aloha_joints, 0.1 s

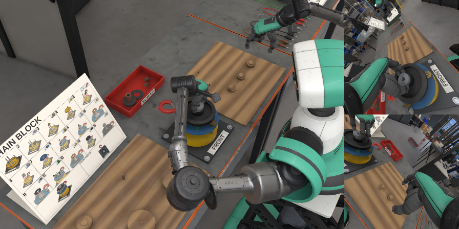R joints 124 95 -78 137 101 -82 26, 363 -264 1104, 1 0 -100, 94 34 1, 47, tips 15 4 124, 15 89 126, 7 43 74, -10 40 66, -21 39 59. L joints 118 53 -94 113 120 -62 -26, 431 64 1043, 2 0 -100, -12 99 0, 33, tips 16 -21 124, 24 -70 125, 7 -69 125, -10 -42 56, -22 -42 51. Torso joints 217. Base. Camera 23 837 2048, 35 -53 -77, -83 -56 0
[2.059, 0.927, -1.637, 1.971, 2.087, -1.082, -0.460, 0.35, 0.016, -0.021, 0.124, 0.024, -0.070, 0.125, 0.007, -0.069, 0.125, -0.010, -0.042, 0.056, -0.022, -0.042, 0.051, 2.168, 1.652, -1.357, 2.393, 1.755, -1.434, 0.452, 0.49, 0.015, 0.004, 0.124, 0.015, 0.089, 0.126, 0.007, 0.043, 0.074, -0.010, 0.040, 0.066, -0.021, 0.039, 0.059, 0.217, 0.000, 0.000, 0.000]

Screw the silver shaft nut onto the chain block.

[1.931, 0.789, -1.532, 1.752, 2.285, -1.362, -1.012, 0.19, 0.017, -0.038, 0.120, 0.023, -0.061, 0.123, 0.006, -0.061, 0.123, -0.010, -0.042, 0.056, -0.021, -0.042, 0.052, 2.168, 1.651, -1.356, 2.393, 1.756, -1.436, 0.454, 0.49, 0.015, 0.005, 0.124, 0.015, 0.090, 0.125, 0.007, 0.043, 0.074, -0.010, 0.040, 0.065, -0.021, 0.039, 0.059, 0.218, 0.000, 0.000, 0.000]
